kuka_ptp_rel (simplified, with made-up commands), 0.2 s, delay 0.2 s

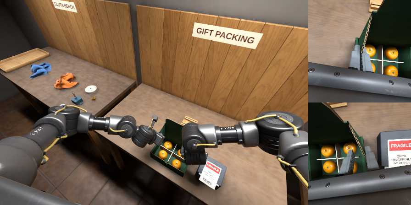R joints 73 4 -112 100 -84 -50 25, 486 -86 148, 50 -10 -86, -19 -98 1, 26. L joints 55 31 -92 102 -26 -54 -81, 546 101 138, 59 -24 -77, -39 -92 -1, 3. Torso joints 942. Base. Head 15 45. Camera 128 21 820, 68 18 -71, 26 -97 0

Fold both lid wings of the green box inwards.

R: PTP_REL {A1 0.75, A2 5.23, A3 -1.03, A4 3.96, A5 11.84, A6 -0.76, A7 -22.13}
R: GRIP(25.7)
L: PTP_REL {A1 -0.99, A2 -0.57, A3 -3.47, A4 0.83, A5 10.34, A6 -4.06, A7 -3.45}
L: GRIP(3.7)
